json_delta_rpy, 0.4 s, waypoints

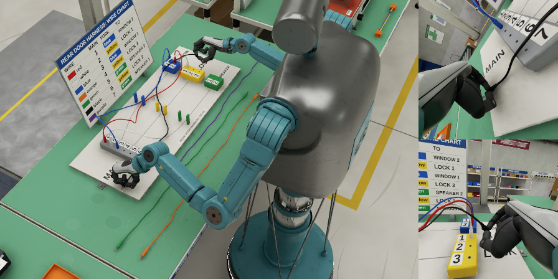R 570 -275 75, 48 49 -73, 86 -45 26, 0, tips 18 36 106, 19 56 108, 7 45 63. L 492 353 16, 2 27 -96, -98 -19 -7, 0, tips 17 -36 106, 19 -55 108, 6 -45 63. Base. Camera -252 1070 1443, 32 -56 -77, -87 -49 -1

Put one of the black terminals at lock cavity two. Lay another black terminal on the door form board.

{"right": {"position": {"x": 1.3, "y": 25.6, "z": -6.2}, "rotation": {"roll": 17.0, "pitch": -1.0, "yaw": -1.9}, "thumb": {"thumb_x": 0.5, "thumb_y": 6.6, "thumb_z": -3.6}, "index": {"index_x": 1.0, "index_y": -6.5, "index_z": -3.7}, "middle": {"middle_x": 0.0, "middle_y": 0.1, "middle_z": 0.0}}, "left": {"position": {"x": 0.4, "y": -2.4, "z": -2.9}, "rotation": {"roll": -0.5, "pitch": 0.5, "yaw": -0.2}, "thumb": {"thumb_x": 1.5, "thumb_y": -6.4, "thumb_z": -3.0}, "index": {"index_x": 1.3, "index_y": 6.6, "index_z": -3.9}, "middle": {"middle_x": 0.0, "middle_y": 0.2, "middle_z": 0.5}}, "base": {"forward": 0.1, "left": 0.0, "turn_left": 0.0}}
